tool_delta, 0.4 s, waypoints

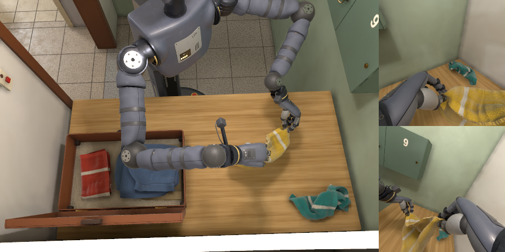R 222 983 283, 36 89 27, 93 -35 -8, 0, tips 13 45 124, 22 53 126, 3 51 126, -12 47 122, -28 49 109. L 390 1190 435, -12 81 -57, -98 0 21, 0, tips 15 -45 123, 23 -57 126, 10 -60 128, -12 -49 122, -27 -51 110. Base. Camera 1402, -2 94 35, 100 2 0

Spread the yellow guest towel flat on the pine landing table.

R523523467501510482500t508543471i497471485m503485492r500501500l500501500 L519531522511513487500t507460473i496524487m496520490r500499500 B500500500
